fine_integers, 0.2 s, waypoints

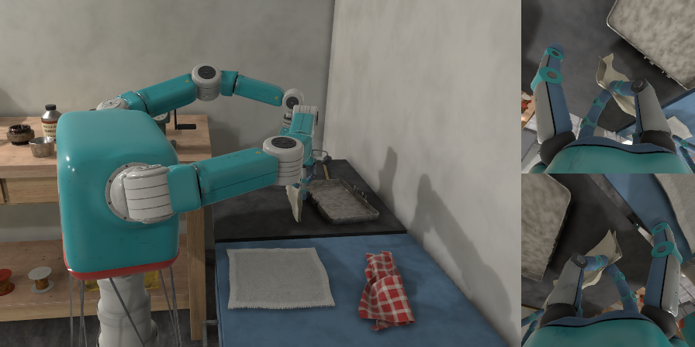R 540 2 137, -1 0 -100, -95 32 1, 0, tips 0 -9 121, 75 0 122, 0 4 119, -76 0 121. L 606 200 135, -1 0 -100, 95 -32 -1, 0, tips 0 12 120, 76 0 121, 0 -2 119, -85 0 118. Base. Camera -75 -1090 698, 37 84 -39, 92 -40 3
54049,167,13656,18290,-25381,-84,5,0,-932,12103,7506,0,12218,0,412,11896,-7561,0,12145,60576,20019,13485,-25519,-18268,186,0,0,1160,12043,7571,0,12139,0,-175,11852,-8456,0,11784,0,0,0

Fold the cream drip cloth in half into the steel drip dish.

54038,181,13592,18292,-25380,-75,0,0,150,11465,7532,0,12170,0,-930,10997,-7593,0,12131,60543,20063,13449,-25511,-18280,178,0,0,198,11501,7536,0,12155,0,1089,10957,-8450,0,11798,3,0,0
